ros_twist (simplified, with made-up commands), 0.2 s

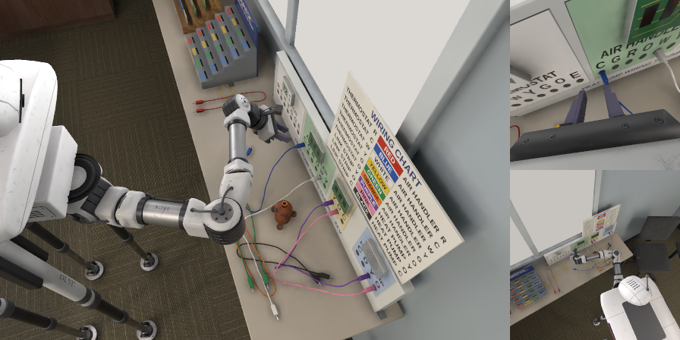R 798 241 908, 71 2 -71, 3 -100 0, 32. Base. Camera 609 -462 1850, 6 52 -85, 99 -12 0

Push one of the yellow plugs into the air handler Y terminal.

twist: {linear: {x: -0.089, y: 0.114, z: -0.017}, angular: {x: 0.01, y: 0.00, z: -0.72}}
gripper: {position: 0.032}
cmd_vel: {linear: {x: 0.000, y: 0.000}, angular: {z: 0.00}}
